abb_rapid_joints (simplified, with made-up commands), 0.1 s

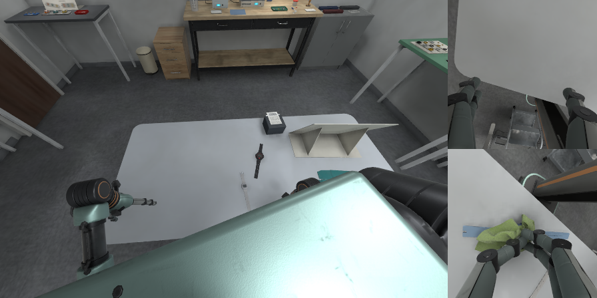R joints -44 40 108 54 -65 -111, 146 -328 30, -14 32 -94, -38 86 35, 0, tips 0 -1 144, 12 6 145, -12 8 148. L joints -8 13 124 14 -115 98, 352 276 184, 0 0 -100, 0 -100 0, 126, tips 0 75 145, 12 -74 147, -12 -74 147. Torso joints 826. Base. Head -20 57. Camera 116 -24 824, 51 -18 -84, -34 -94 0
T_ROB_R: MoveAbsJ [-44.3,40.3,107.6,54.2,-65.3,-110.8], v10, fine, tool0;
T_ROB_R: g_MoveTo 0.0;
T_ROB_R: Set_thumb [0.0,-0.7,144.3];
T_ROB_R: Set_index [11.5,5.8,144.9];
T_ROB_R: Set_middle [-11.5,7.6,148.0];
T_ROB_L: MoveAbsJ [-8.1,13.1,123.8,14.4,-114.9,98.0], v10, fine, tool0;
T_ROB_L: g_MoveTo 126.1;
T_ROB_L: Set_thumb [0.0,75.1,145.4];
T_ROB_L: Set_index [11.5,-74.1,146.5];
T_ROB_L: Set_middle [-11.5,-74.1,146.5];
Set_torso [826.1];
Set_base [0.0,0.0,0.0];
Set_head [-20.0,57.3];

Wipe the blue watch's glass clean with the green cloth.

T_ROB_R: MoveAbsJ [-43.9,38.9,107.8,52.9,-66.1,-110.7], v60, fine, tool0;
T_ROB_R: Set_thumb [0.0,29.8,121.4];
T_ROB_R: Set_index [11.5,-15.7,132.6];
T_ROB_R: Set_middle [-11.5,-22.1,130.0];
T_ROB_L: MoveAbsJ [-8.1,13.0,123.8,14.3,-114.9,98.0], v10, fine, tool0;
Set_base [0.0,-0.1,0.0];
